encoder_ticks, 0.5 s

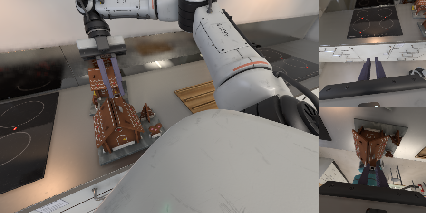R joints 121 44 -124 71 -37 109 56, 418 -279 203, -49 32 -81, -54 -84 0, 22. L joints 67 110 -44 120 -65 69 -10, 394 411 245, 56 -26 -79, -43 -90 -1, 17. Torso joints 391. Base. Head -57 42. Camera 116 -70 458, 40 -62 -68, -84 -55 0
3425,2549,640,2853,1633,3284,2690,22,2812,3301,1546,3413,1312,2834,1935,17,391,0,0,2048,1402,2531

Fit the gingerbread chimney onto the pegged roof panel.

3409,2556,638,2866,1622,3262,2684,21,2812,3301,1545,3413,1312,2834,1935,17,391,0,0,2048,1404,2531
